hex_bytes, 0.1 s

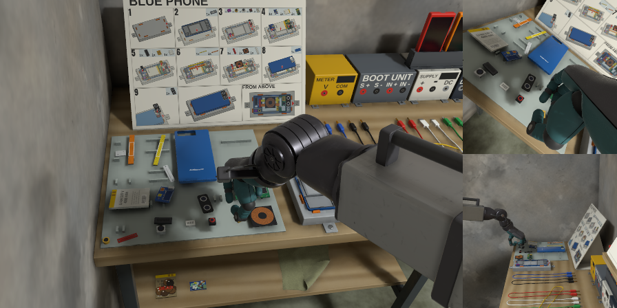R 33 534 476, -11 98 -15, -29 11 95, 1, tips 18 34 104, 19 62 105, 7 36 86, -9 31 78, -18 32 70. Base. Camera 588, 4 65 76, 100 -6 0

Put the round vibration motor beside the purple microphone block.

91682882E7EA82F7D2FD5800800800800800800800800800800800800800800800800800800
